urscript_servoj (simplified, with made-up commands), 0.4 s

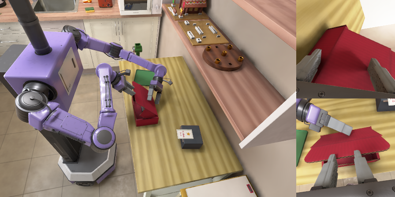R joints 66 21 102 126 -13 127 35, 425 27 228, 63 12 -77, 19 -98 0, 35. L joints 53 27 120 61 91 89 -51, 559 53 111, -19 -85 -50, -52 -34 78, 94. Torso joints 824. Base. Camera 474 -637 954, 5 64 -77, 100 -1 6
right: servoj([1.1447, 0.3638, 1.7742, 2.2039, -0.2307, 2.2135, 0.6145])
right: rq_move(161)
left: servoj([0.9252, 0.4718, 2.1024, 1.0567, 1.5917, 1.5511, -0.8829])
left: rq_move(0)
set_torso([0.824])
set_base([0.000, 0.000, 0.0000])

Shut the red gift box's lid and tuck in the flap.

right: servoj([1.0873, 0.4062, 1.5860, 2.2780, -0.5039, 2.1383, 0.7653])
left: servoj([0.9286, 0.4646, 2.0996, 1.0423, 1.5935, 1.5595, -0.8896])
